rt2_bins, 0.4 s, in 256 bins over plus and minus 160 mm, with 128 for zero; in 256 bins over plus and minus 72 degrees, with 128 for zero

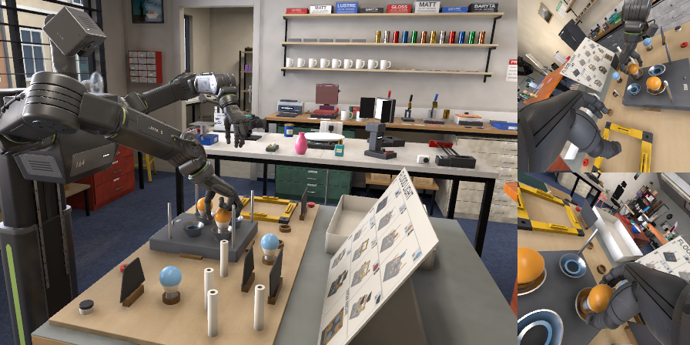R 547 -77 110, -1 -2 -100, 88 48 -1, 46, tips 14 9 105, 21 68 105, 5 68 105, -8 35 49, -18 34 44. L 490 195 249, 0 -1 -100, -73 68 -1, 49, tips 13 -9 104, 20 -70 105, 5 -70 106, -8 -34 55, -18 -32 50. Base. Camera 859 -964 476, -23 94 -26, 97 25 3

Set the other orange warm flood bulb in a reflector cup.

0 129 129 129 128 128 193 112 128 128 128 128 128 128 128 128 128 128 128 130 128 128 129 128 128 128 128 128 128 99 128 128 128 128 128 128 128 128 128 128 128 128 128 128 128 128 128 128
